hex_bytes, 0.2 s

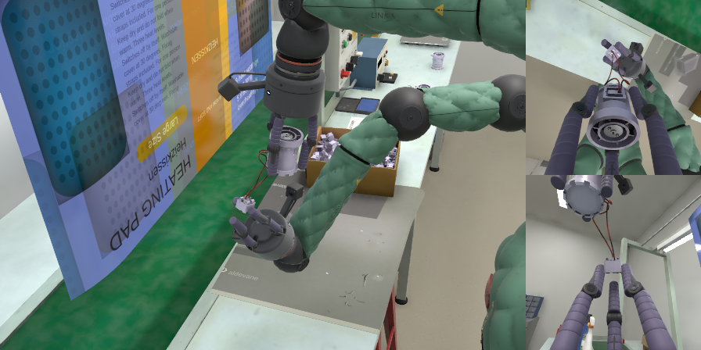R -60 545 744, -32 -80 -51, -32 -42 85, 25. L 8 449 748, -16 99 2, -49 -10 87, 48. Camera 937, -3 54 84, 100 5 0

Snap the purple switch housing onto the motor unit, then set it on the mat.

81080F804800800800FFF8008008008008008009F7
